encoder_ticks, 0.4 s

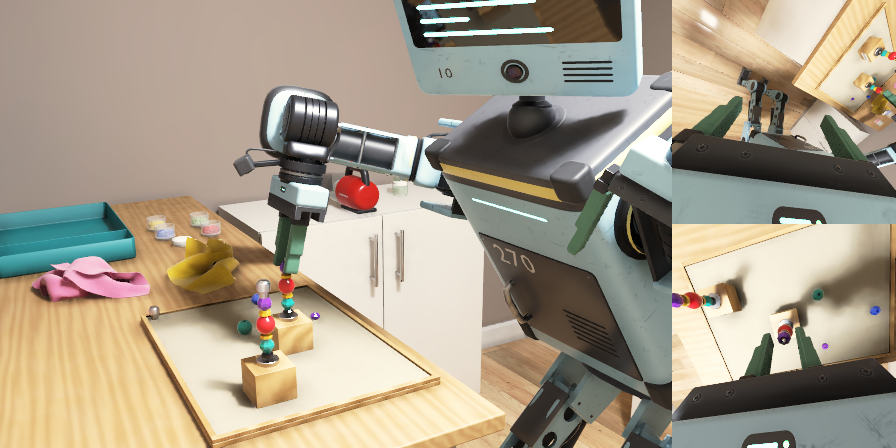R joints 137 31 -85 108 -87 95 -102, 499 -106 145, 23 0 -97, 0 -100 0, 32. L joints 96 88 -24 119 132 -105 67, 329 366 232, 4 -45 -89, 35 -83 43, 110. Torso joints 337. Base. Camera 835 784 445, -41 -88 -25, -90 43 -3
3602,2402,1081,3282,1061,3131,884,32,3142,3054,1772,3403,3546,851,2808,110,337,0,0,2048

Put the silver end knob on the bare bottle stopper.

3602,2403,1081,3283,1061,3131,885,32,3233,2915,1702,3439,3505,809,2871,110,337,0,0,2048
